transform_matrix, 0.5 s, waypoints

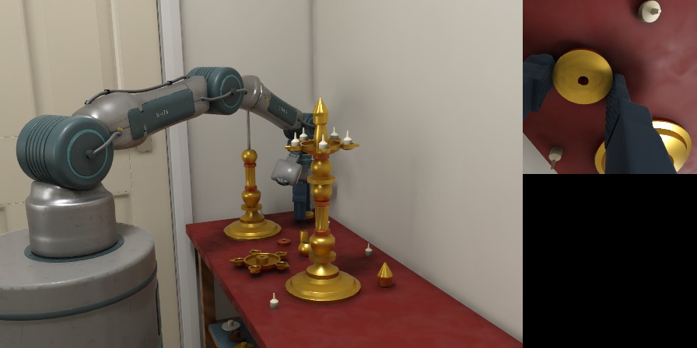R 664 376 24, -7 -8 -99, -60 -79 10, 55. Base. Camera -44 -1100 520, 36 90 -22, 92 -38 -3
matrix: 0.795 -0.603 -0.068 0.664 -0.607 -0.791 -0.078 0.376 -0.007 0.103 -0.995 0.024; gripper: 0.055
base: 0.000 0.000 0.000

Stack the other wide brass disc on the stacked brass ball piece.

matrix: 0.408 -0.905 -0.121 0.630 -0.907 -0.417 0.059 0.358 -0.104 0.086 -0.991 0.225; gripper: 0.046
